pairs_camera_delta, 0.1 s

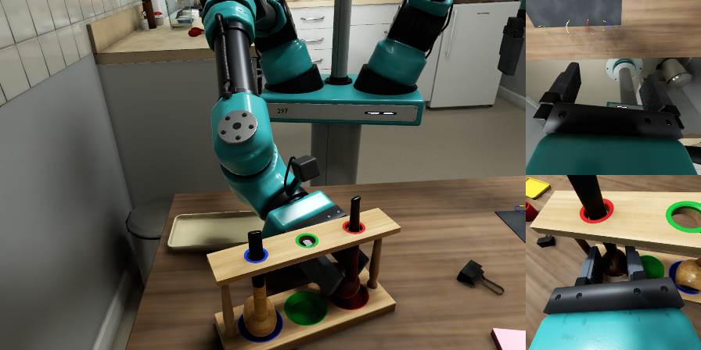R 97 116 464, 58 65 -49, -79 29 -55, 36. L 402 -156 538, 4 87 49, -98 -5 17, 94. Camera 1181, -4 -87 -49

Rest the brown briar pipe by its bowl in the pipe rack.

R: position x=+0 y=+0 z=+0 rotation rx=+0.0 ry=-0.1 rz=-0.1 grip=-36 | L: position x=+0 y=+0 z=+0
